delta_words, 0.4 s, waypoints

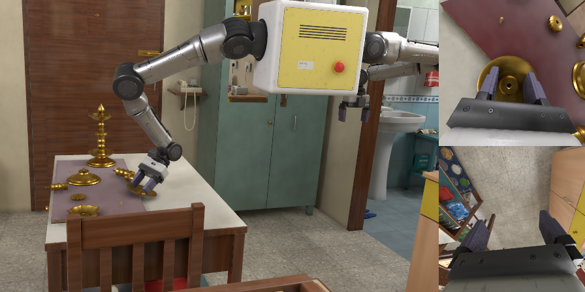R 575 271 1754, 0 100 0, 97 0 25, 94. L -252 518 1466, -51 65 -56, -83 -19 53, 48. Base. Camera 560, 1 23 97, 100 -6 0

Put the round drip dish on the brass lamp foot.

R right 0 L left 1 down 6 tipaway 0 close 40 B500500500
